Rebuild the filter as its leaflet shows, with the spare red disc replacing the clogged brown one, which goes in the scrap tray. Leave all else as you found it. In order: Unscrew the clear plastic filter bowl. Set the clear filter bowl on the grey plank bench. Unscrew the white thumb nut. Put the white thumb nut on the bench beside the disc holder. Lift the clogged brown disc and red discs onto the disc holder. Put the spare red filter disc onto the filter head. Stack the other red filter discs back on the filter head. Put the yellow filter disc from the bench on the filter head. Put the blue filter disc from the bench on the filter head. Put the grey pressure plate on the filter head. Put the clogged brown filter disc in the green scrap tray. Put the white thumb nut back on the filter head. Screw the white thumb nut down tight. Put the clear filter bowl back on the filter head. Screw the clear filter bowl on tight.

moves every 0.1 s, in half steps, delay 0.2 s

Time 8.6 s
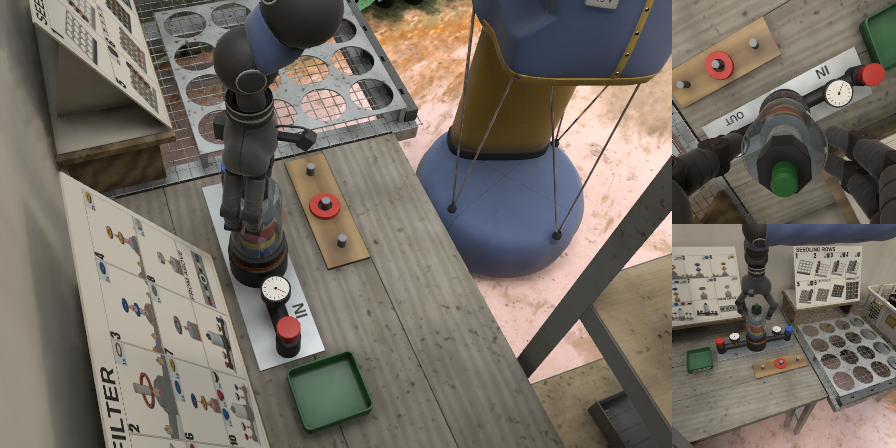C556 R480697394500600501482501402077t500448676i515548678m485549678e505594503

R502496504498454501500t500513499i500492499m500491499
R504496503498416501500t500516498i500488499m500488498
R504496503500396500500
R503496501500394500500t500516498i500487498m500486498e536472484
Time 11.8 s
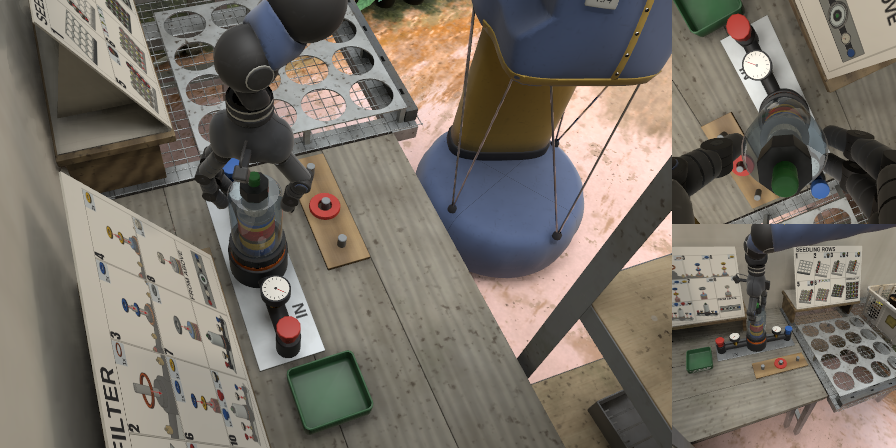C556 R480696394500600500401500516075t500450676i515547678m485548678e527576499

R505496504502528499500t500498500i500502500m500502500
R504496503500560500500t500497500i500503500m500503500
R504496503500590500500t500496500i500504500m500504500
R500498504500604500500t500495500i500506500m500505500
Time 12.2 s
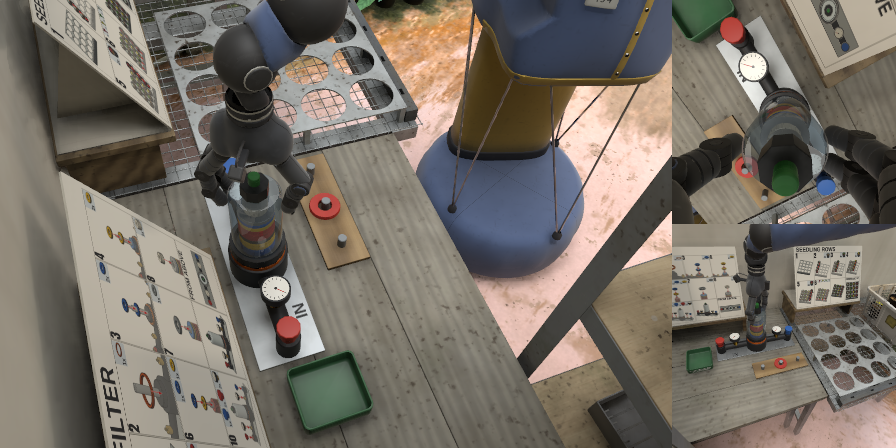C556 R480696394500600500405500532079t500449676i515550678m485551678e523579500

R501498502500606500500m500503500
R502496499500606500500i500502500e452544498
R503496501500606500500
R502498504503606501500
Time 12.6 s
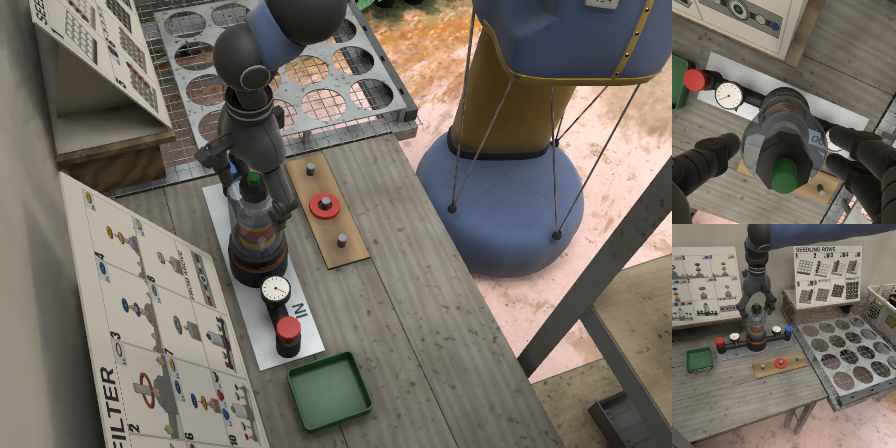C556 R480696394500600500453500588089t500444676i515556678m485555678e514586503

R502496504503606501500
R503496501500606500500
R501498502500606500500
R502498504502606499500
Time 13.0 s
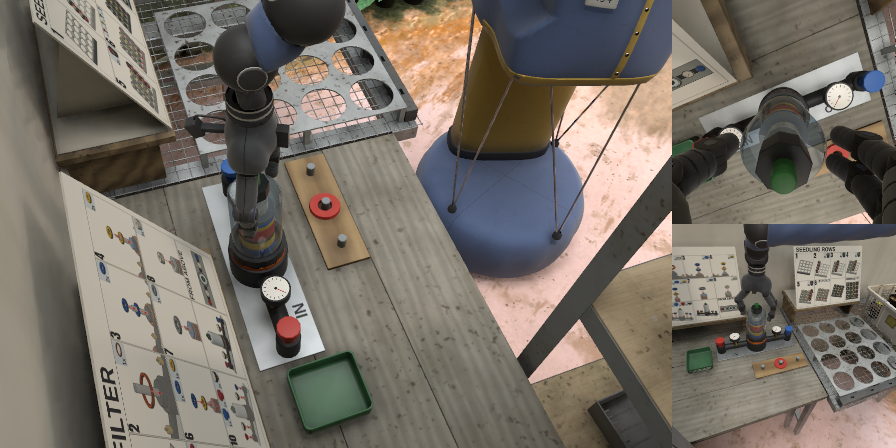C556 R480696394500600500529500596089t500443676i515556678m485555678e506593504

R504496503503604501500
R504496503501602502500
R504496503500602500500
R501496502500602500500
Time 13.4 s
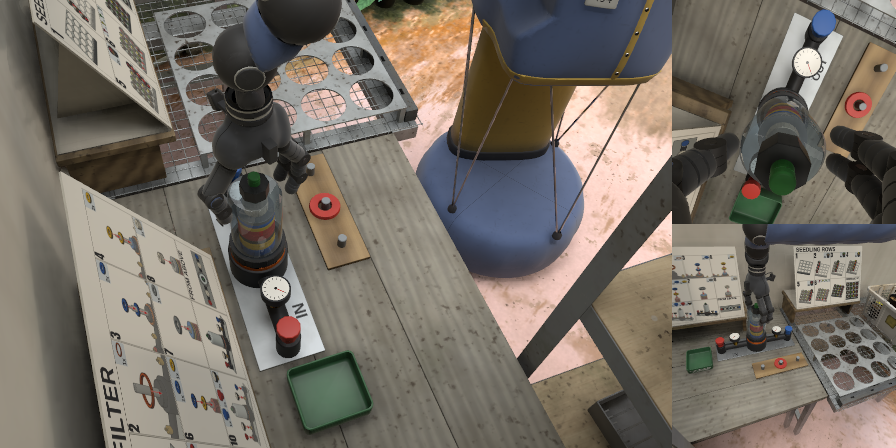C556 R480696394500600500588500548089t500443676i515556678m485555678e501599504

R501496502500600500500
R501498502502598499500
R502498504502598499500
R504496503500598500500
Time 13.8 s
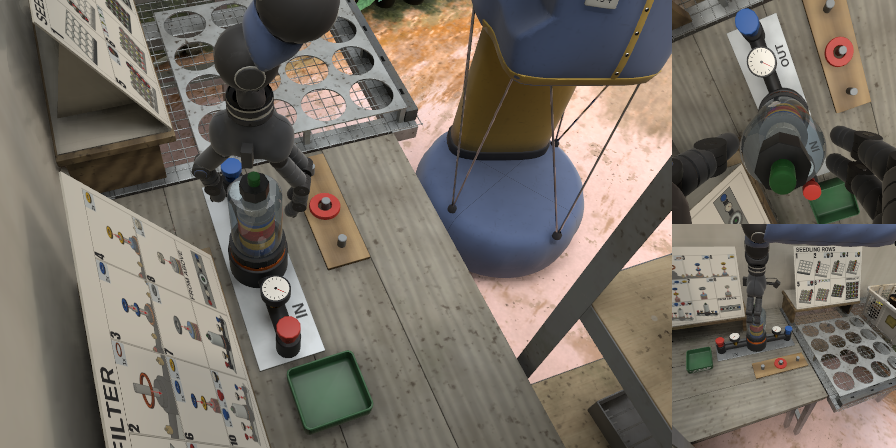C556 R480696394500600500597500476089t500443676i515556678m485555678e497604504

R504496503500596500500e493516490
R502496504500596500500e499506489
R503496501501596502500
R503496501500596500500e502504490
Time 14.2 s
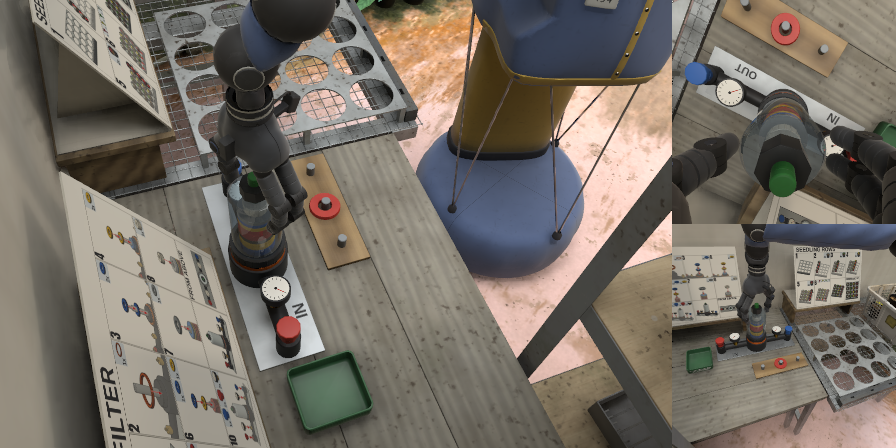C556 R480696394500600500557500418089t500443676i515556678m485555678e495607504

R501496502500596500500
R502494504500590500500e501502493
R502496504500556500500
R504496503500520500500
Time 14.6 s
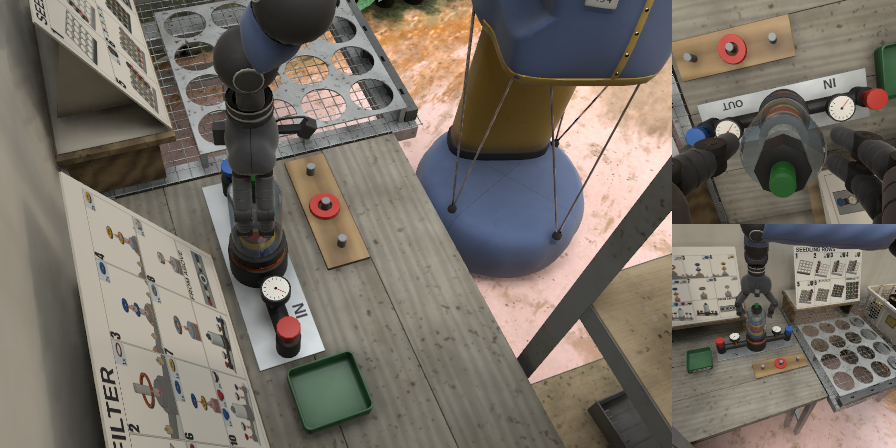C556 R480696394500600500490500400089t500443676i515556678m485555678e495607504

hold
hold
R501496502500498500500t500505500i500496500m500496500e505498493
R501496502500496500500t500512500i500489500m500489500e510492493
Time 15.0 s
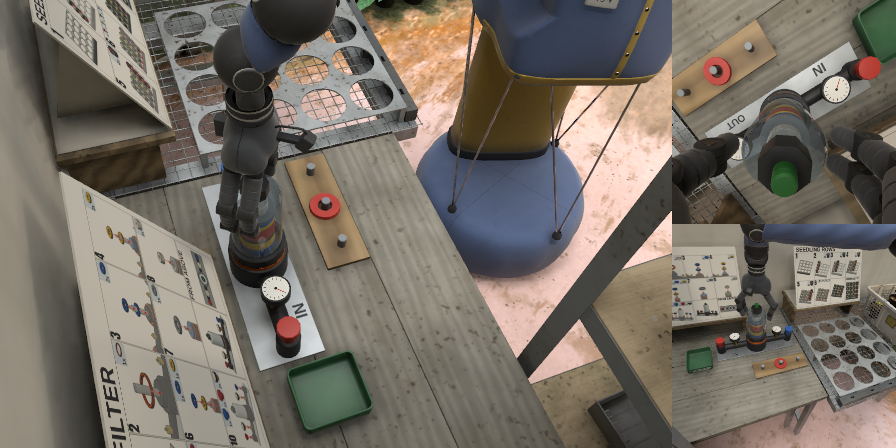C556 R480696394500600500474500403089t500443676i515556678m485555678e495606503

R502496504500494500500i500489500m500489500e508494494
R504496503498488501500t500502500i500499500m500499500
R501496502498456501500t500507499i500498499m500497499
R501496502500420500500t500513498i500493499m500492499
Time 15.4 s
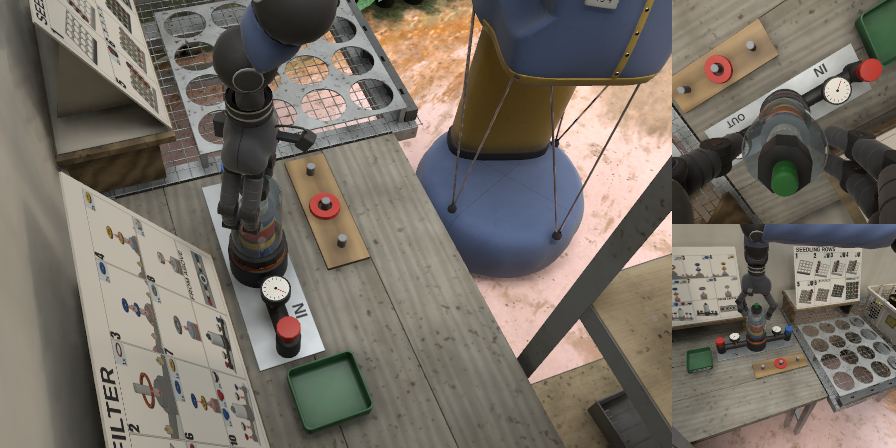C556 R480696395500600500479500402078t500449677i515549679m485549679e497604504

R503496501500402500500t500514498i500491499m500491499
R503496501500400500500t500517498i500488499m500488499
R503496501498398501500t500518498m500488499
R503496501498396501500
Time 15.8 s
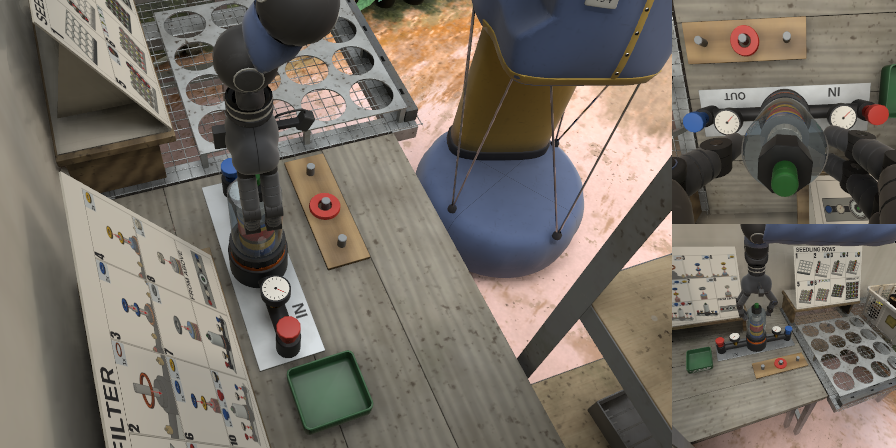C556 R480696395500600501542501409076t500450676i515549678m485549678e500600504

R503496501499396498500
R504496500499396498500t500517498
R504496500500394500500
R505496502498394501500
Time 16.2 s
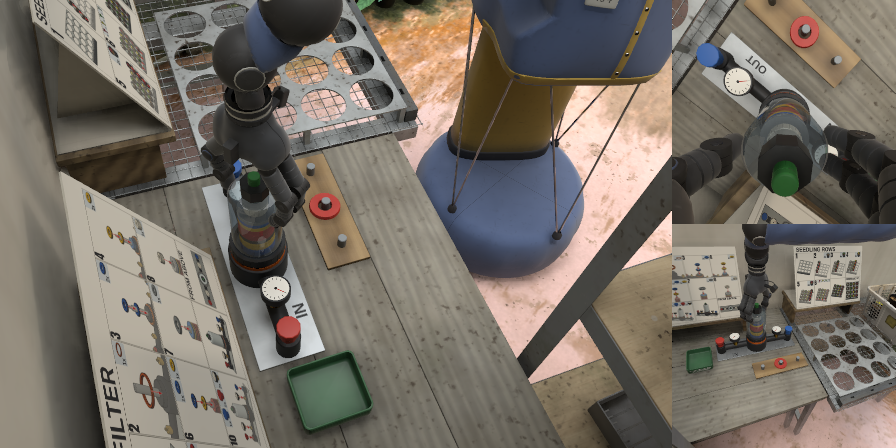C556 R480696395500600500593500463076t500450676i515548678m485548678e506594503

R505496502497394499500
R504496503499396498500
R505496502499396498500
R505496502500396500500
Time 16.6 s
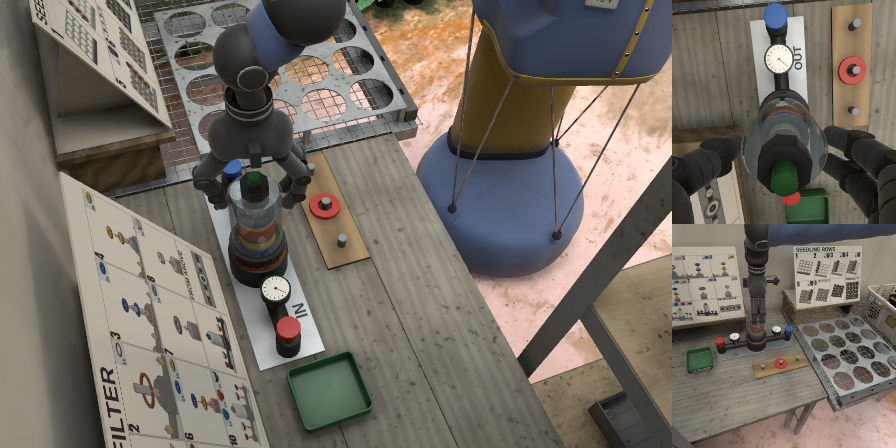C556 R480696394500600500592500539076t500450676i515548678m485548678e513587503

R505496502499394498500
R505496502499394498500
R505496502499396498500
R505496504500396500500
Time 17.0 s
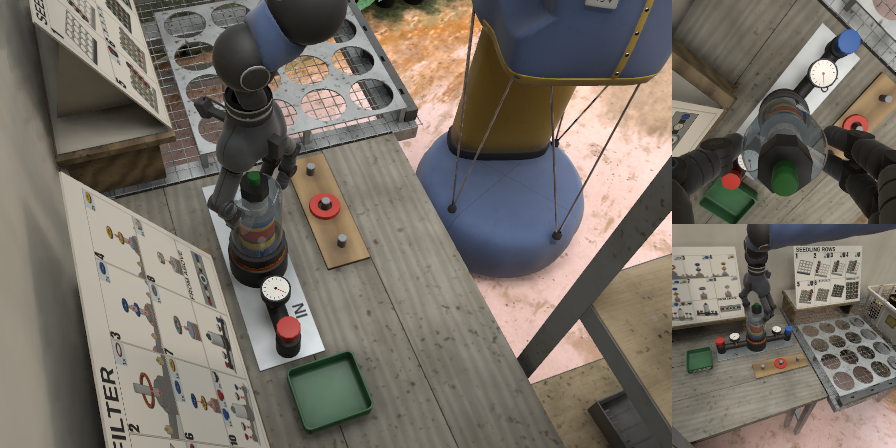C556 R480696394500600500539500592076t500450676i515548678m485548678e521580501

R505496504500398500500e525490483
R505496504500402500500e505502488
R505496504499406498500e495508489
R505496504500404500500e496508488
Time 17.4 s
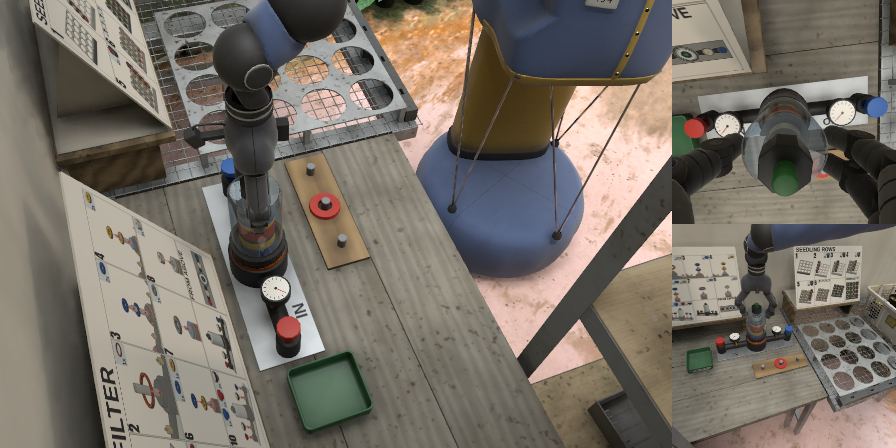C556 R480696394500600500466500594076t500450676i515548678m485548678e527577499

R504496503500404500500e495510487
R504496503500406500500e495510487
R504496503500406500500e495510489
R504496503500406500500e495508489
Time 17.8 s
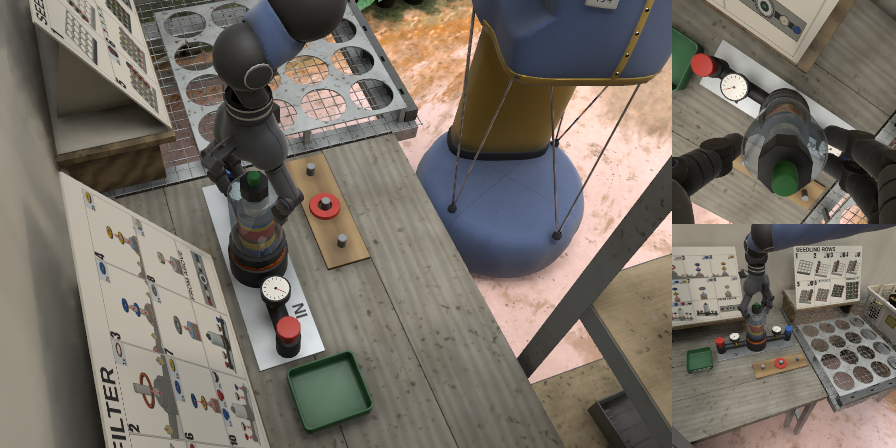C556 R480696394500600500413500550076t500450676i515548678m485548678e527576499

R504496503500410500500e495508489
R502496504500442500500
hold
hold
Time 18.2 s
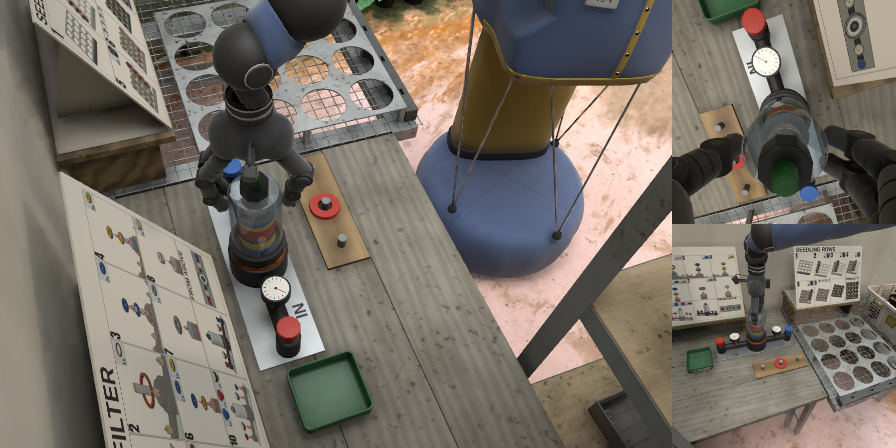C556 R480695394500600500400500493076t500450676i515548678m485548678e527576499

hold
R502496504500502500500t500509499i500494499m500494499
R502496504500506500500t500501500i500500501m500500501
R502496504500514500500t500498500i500501500m500501500
R502496504500528500500t500497500i500502500m500502500
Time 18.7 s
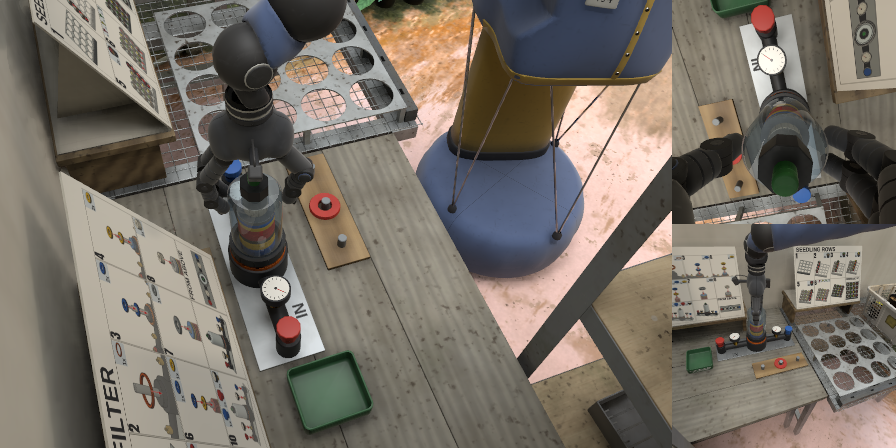C556 R480695394500600500400500493076t500450676i515549678m485549678e527576499

R501498502500560500500t500497500i500503500m500503500
R503498501500592500500t500495500i500506500m500505500e454536501
R503498501500608500500t500496500i500505500
R501496502500612500500
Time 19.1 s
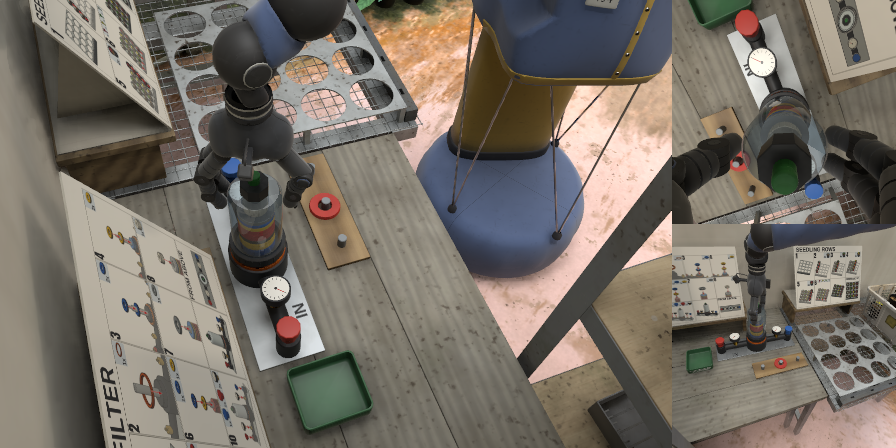C556 R480695395500600500403500525083t500446677i515552678m485552679e522580501

R504494503503612501500
R504494503502612499500e457544495
R503496501500608500500
R501498502500606500500
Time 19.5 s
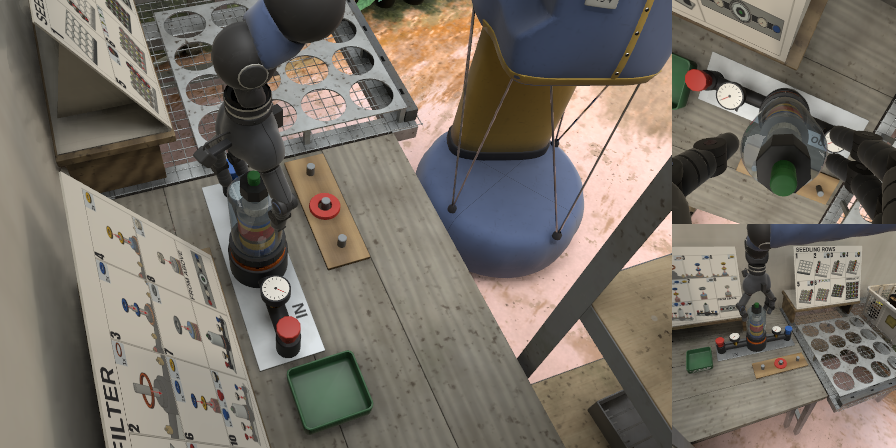C556 R480695394500600500452500588090t500443677i515555678m485555679e513587503

R502496504503606501500
R504498503503606501500
R503498501500602500500
R501498502500602500500
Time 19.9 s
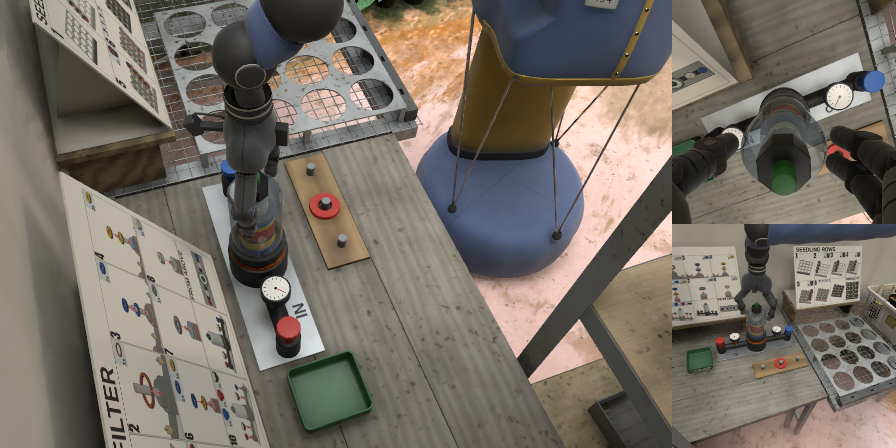C556 R480695394500600500529500596090t500443677i515556678m485555679e505594504

R502496504500600500500
R504496503502600499500
R503496501502602499500
R503496501501602502500e477534487
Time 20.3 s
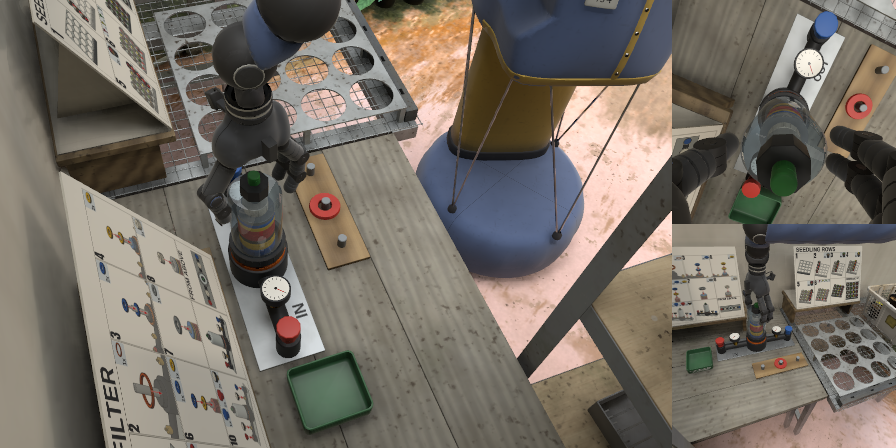C556 R480695394500600499586500550090t500443677i515556678m485555679e500600505

R504496503501600502500
R502498504500598500500
R502498504500596500500
R503496501500596500500e498512487
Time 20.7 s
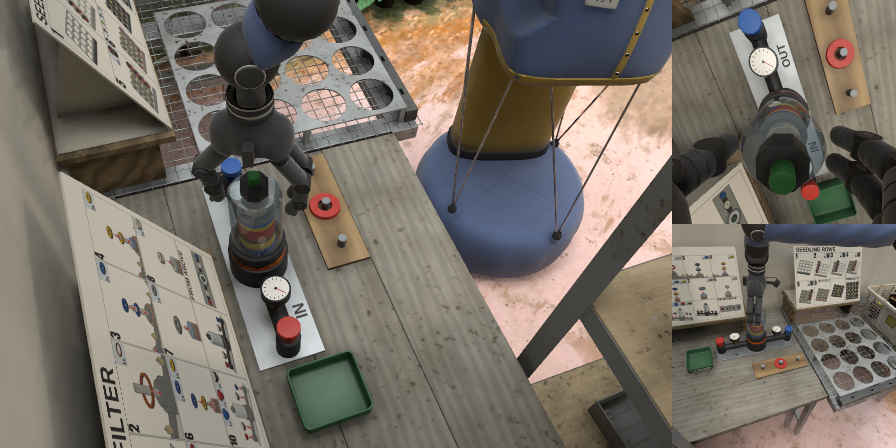C556 R480695394499600500598500478090t500443677i515556678m485555679e496605504

R503496501502598499500e505502488
R504494503500596500500e503502489
R502496504500596500500e499504494
R502496504500596500500e499506494
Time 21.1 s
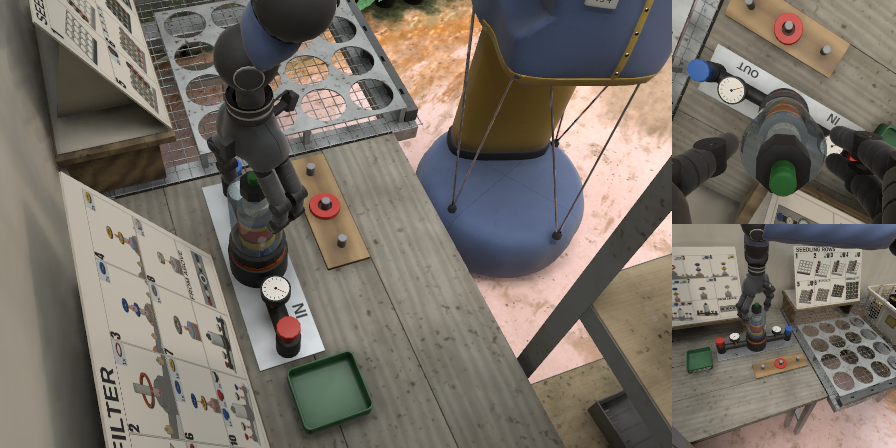C556 R480696394500600500559500419090t500443677i515556678m485555679e496606504

R501496502500596500500e500504491
R501498502500596500500e501506493
R504496503500596500500e501506493
R504496503500596500500e499506494
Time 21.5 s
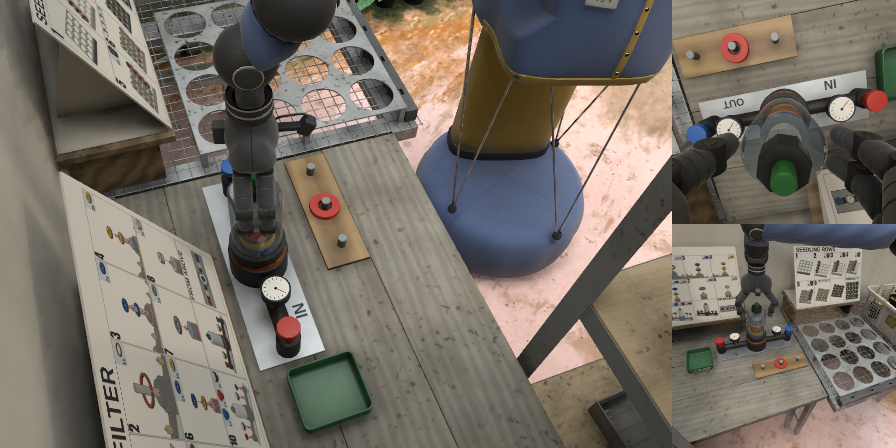C556 R480695394500600500492500400090t500443677i515556678m485555679e496606503

R504494503500570500500
R502496504500530500500
hold
hold
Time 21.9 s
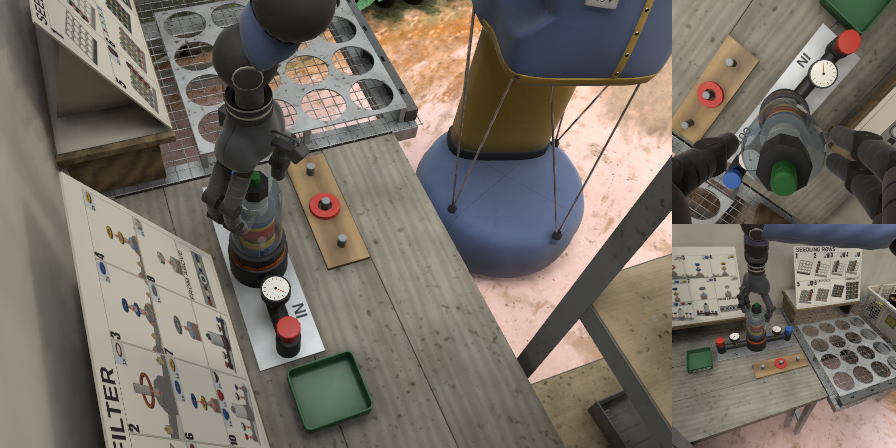C556 R480695394500600500439501421090t500443677i515556678m485555679e495606503

R503496501500496500500t500502500i500499500m500499500e507496492
R503498501500494500500t500510500i500490500m500491500e512490492
R504496503500494500500t500512500i500488500m500489500
R502496504498488501500t500502500i500499500m500499500
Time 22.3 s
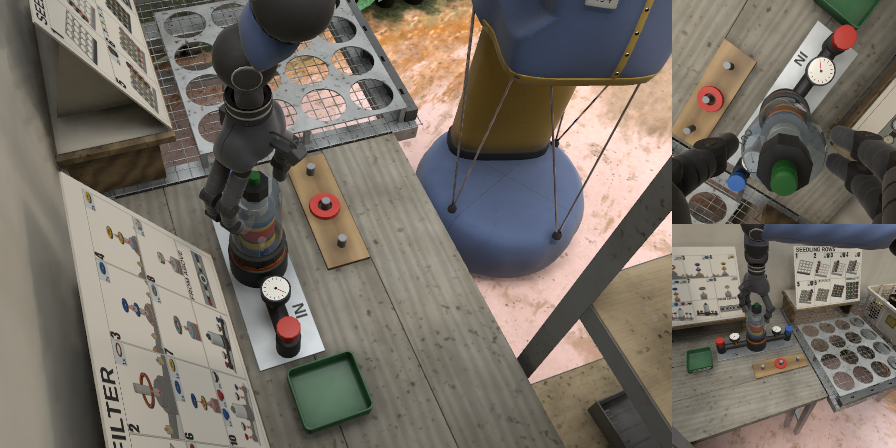C556 R480696394500600501440501420088t500444677i515555678m485554679e497604503

R501496502498456501500t500505499i500498499m500498499
R501496502500420500500t500511499i500494499m500493499
R503496501500400500500t500515498i500490499m500490499
R503494501500396500500
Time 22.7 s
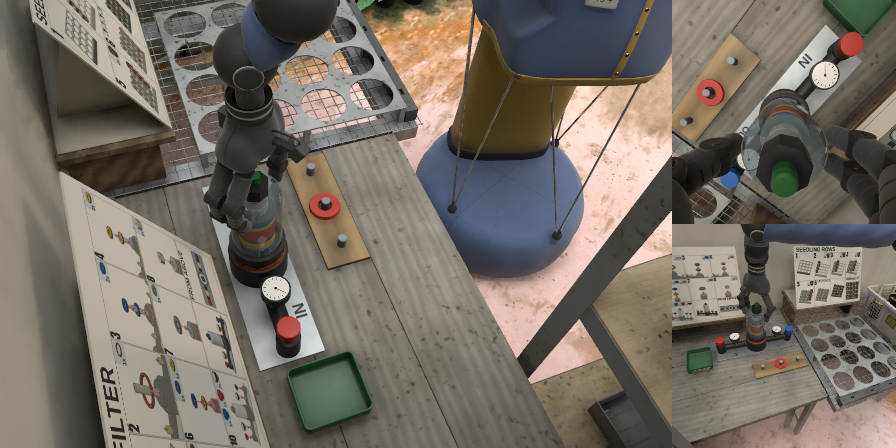C556 R480696394500600500460500408077t500449676i515549678m485549678e498602503

R503494501498398501500t500518498i500489499m500488499
R503494501498398501500
R504494503500396500500
R503494501500394500500t500517498i500489499
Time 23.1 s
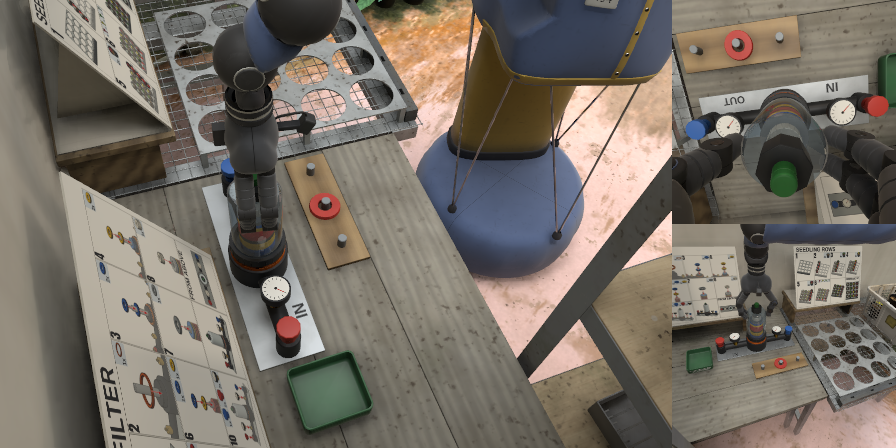C556 R480696395500600500533500406075t500450676i515547678m485548678e503597504

R503496501499394498500
R503496501497392499500e531472491
R503494501497392499500
R505494502498390501500
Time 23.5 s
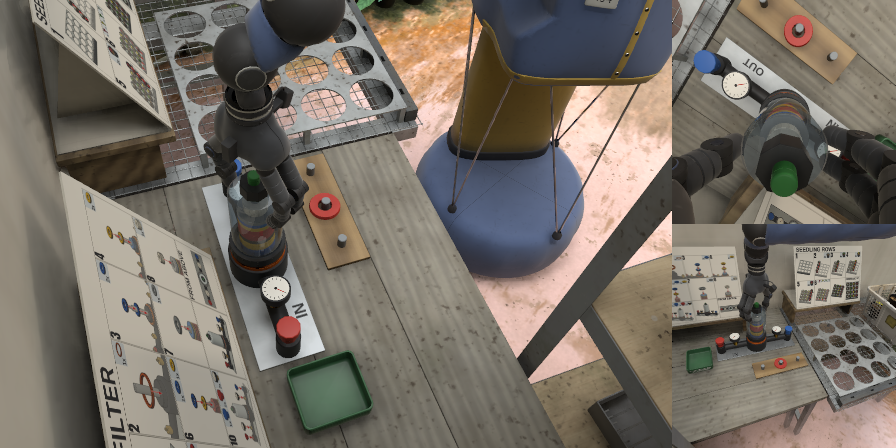C556 R480695395500600501590500456075t500450677i515547678m485548678e510590503

R504496500500388500500
R505496502499386498500
R505496502499388498500
R504496503499388498500
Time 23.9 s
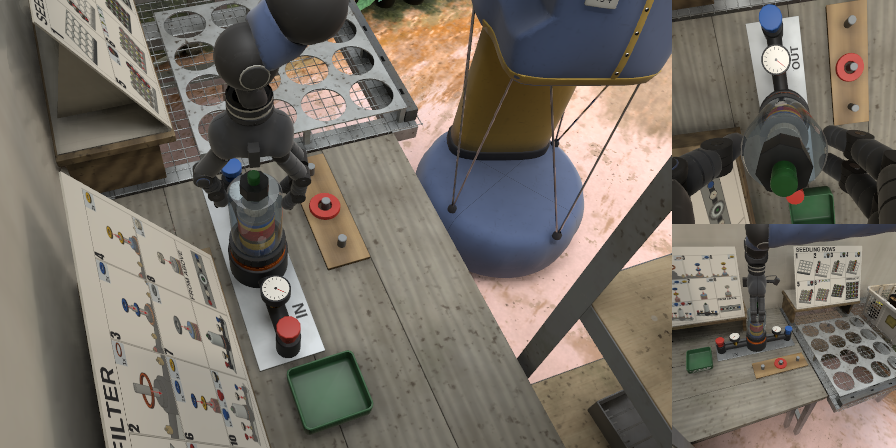C556 R480695394499600501593500536075t500450677i515547678m485548678e519582501

R505494502499388498500
R505496502499394498500e524490485
R505496502499400498500e505500488
R504496503499402498500e495508491
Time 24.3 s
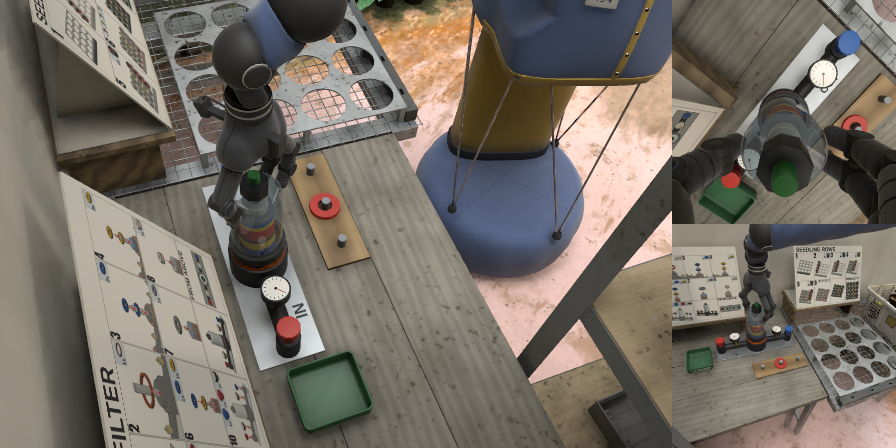C556 R480695394500600500537500593075t500450677i515547678m485548678e527577499

R504496503500402500500e493510490
R506496504500402500500e495510489
R505496502500402500500e495508489
R504496503500402500500e495510489
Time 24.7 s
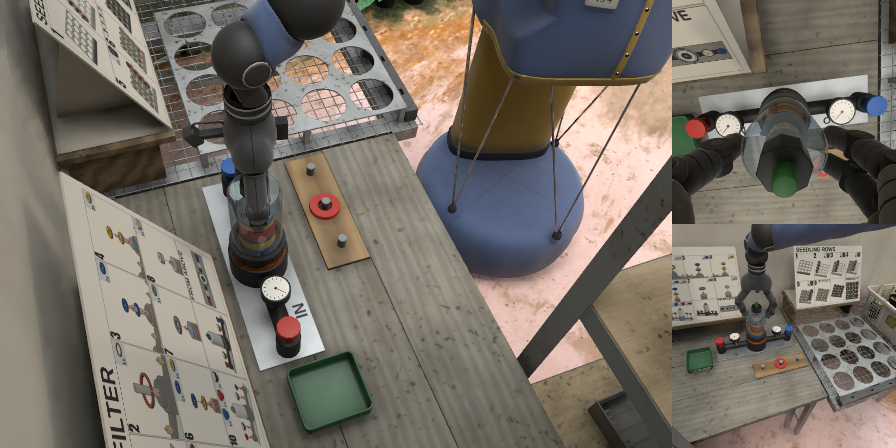C556 R480695394500600500466500594075t500450677i515548678m485548678e527576499

R504496503500402500500e495510489
R504496503500402500500e495510489
R504496503500402500500e495508489
R504496503500402500500e495508489
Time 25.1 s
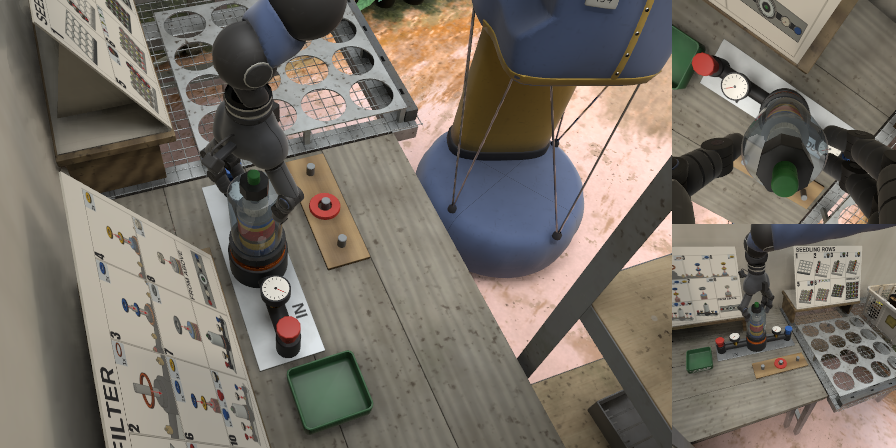C556 R480695394500600500413500548075t500451677i515548678m485548678e527576499

R504496503500432500500
R502496504500470500500e495510489
hold
hold
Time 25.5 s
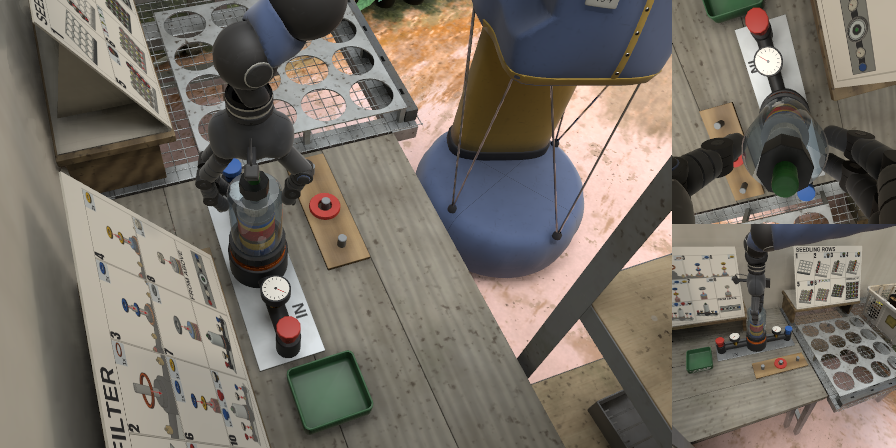C556 R480695394500600500400500493075t500451677i515548678m485548678e527576499

R502496504500502500500t500515498i500489499m500489499
R502496504500506500500t500507500i500495500m500495500
R502496504500514500500t500499500i500501500m500501500
R502496504500526500500t500498500i500502500m500502500
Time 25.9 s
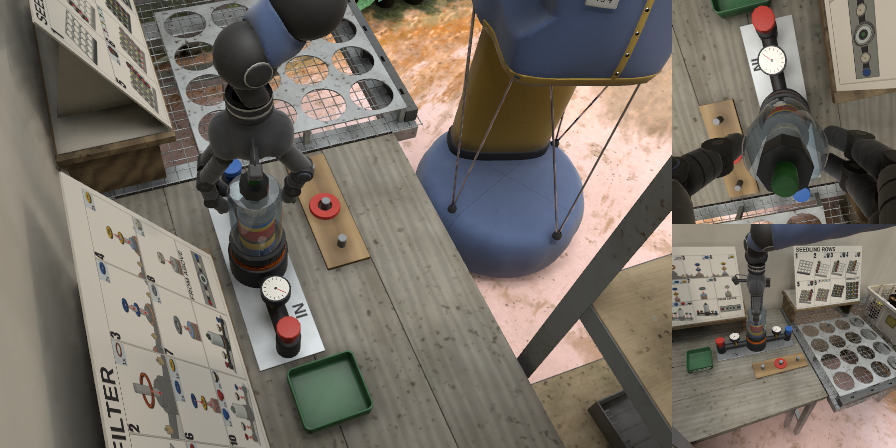C556 R480695394500600500400500493075t500451677i515548678m485548678e527577500

R504496503500560500500t500497500i500503500m500503500
R502496504500592500500t500497500i500504500m500504500
R501498502500608500500t500494500i500506500m500505500
R503496501500610500500t500496500i500504500
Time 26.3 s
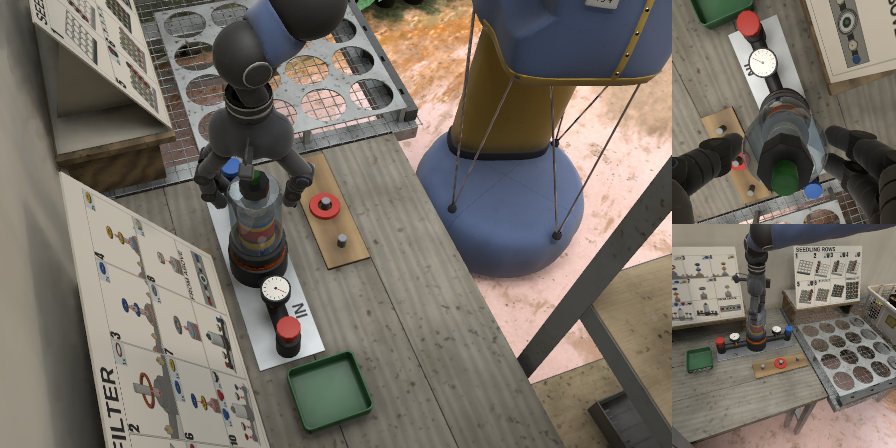C556 R480695395500600500403500525081t500448677i515551678m485551679e522579501

R503496501502610499500e453544497
R503496501502610499500
R501498502503610501500
R503496501501610502500
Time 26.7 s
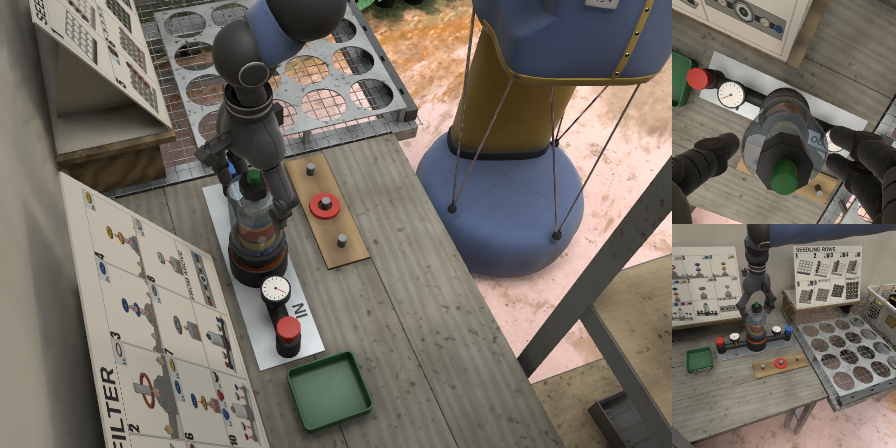C556 R480695394501600500451501587089t500443677i515555678m485555679e512587503

R504496503501608502500
R502496504500606500500
R502496504500604500500
R503498501502604499500
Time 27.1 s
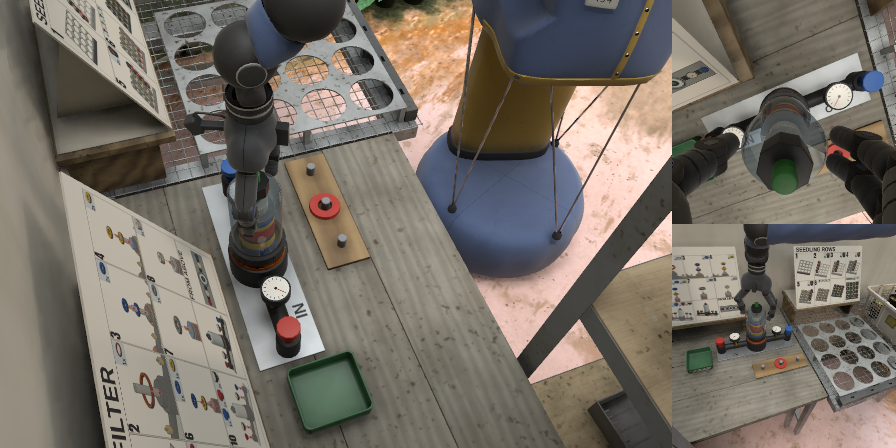C556 R480695394500600500529500596089t500443677i515555678m485555679e505594504

R503498501502602499500e473538487
R503496501501600502500
R502496504501600502500
R504496503500600500500
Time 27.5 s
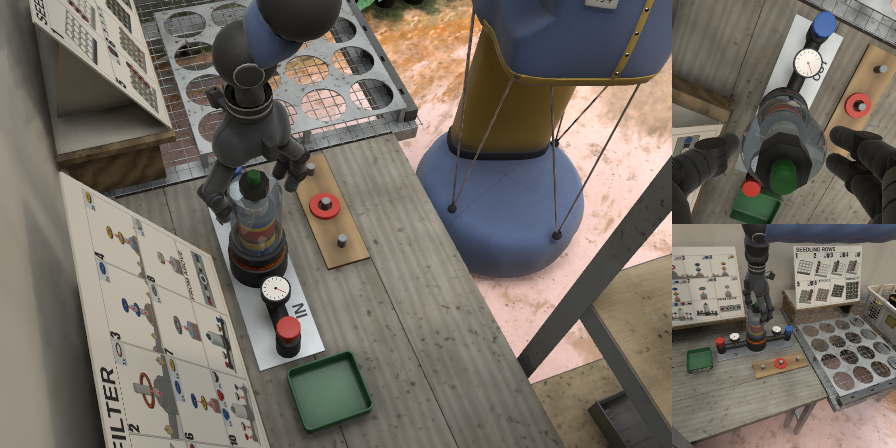C556 R480695394500600500587500549089t500443677i515555678m485555679e500600504

R504498503500600500500
R502498504502596499500
R501496502502596499500
R501496502500596500500e495514491
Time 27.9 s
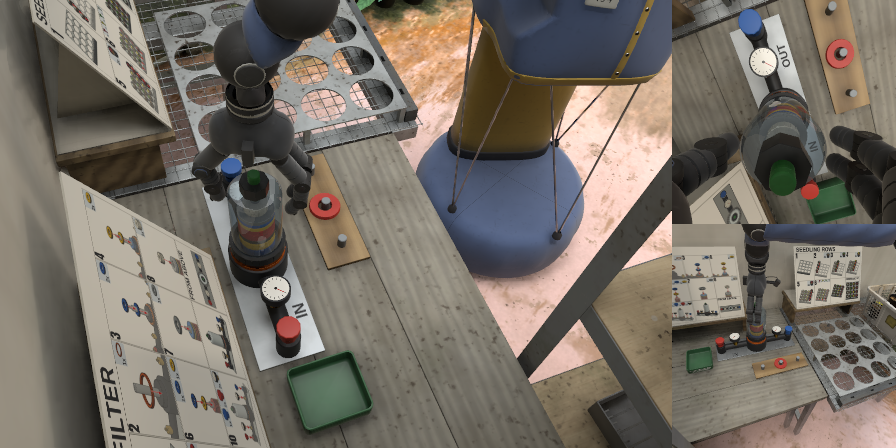C556 R480695394500600500598500478089t500443677i515555678m485555679e496605504

R504496503500596500500e499506494
R504494503500594500500e501502493
R504496503500594500500e500504491
R502498504500596500500e501506493
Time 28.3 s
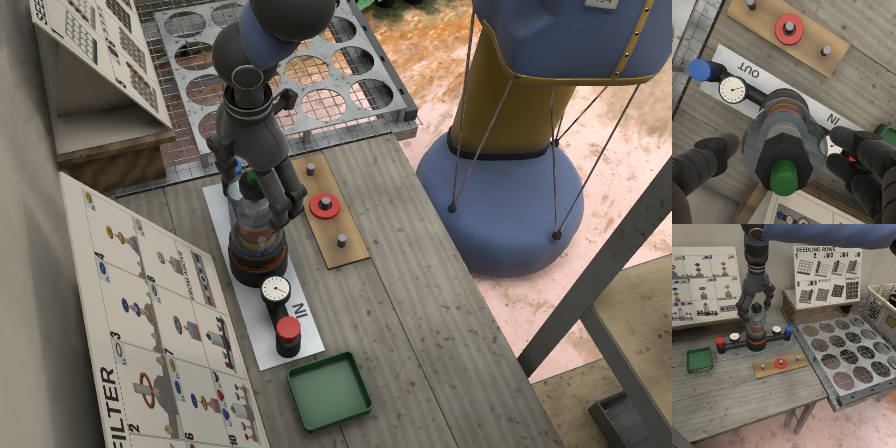C556 R480695394500600500560500420089t500443677i515555678m485555679e496605504

R502498504500596500500e501506493
R501496502500596500500e500504491
R503494501500596500500
R504496503500596500500e498506492
